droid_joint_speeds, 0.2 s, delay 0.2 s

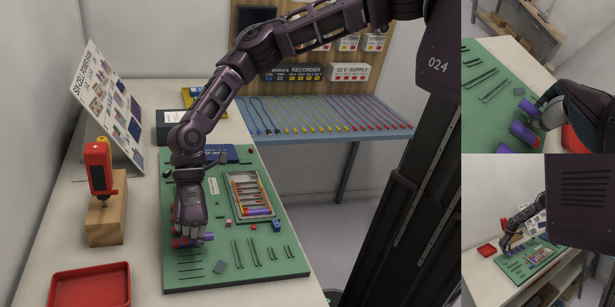R joints 55 39 -88 62 116 -39 -72, 513 -163 68, 0 0 -100, 32 95 0, 6, tips 13 25 105, 13 51 105, 6 37 54, -8 34 50, -18 33 44. Torso joints 870. Base. Camera 736 280 603, -45 -70 -55, -86 51 7

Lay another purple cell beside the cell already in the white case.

[-0.17, 0.62, -0.13, 0.89, -0.38, 0.36, 0.33, 1.00, 0.000, 0.000, 0.000, 0.000, 0.000, 0.000, 0.000, 0.000, 0.000, 0.000, 0.000, 0.000, -0.002, 0.005, -0.003, 0.000, 0.000, 0.000, 0.00]
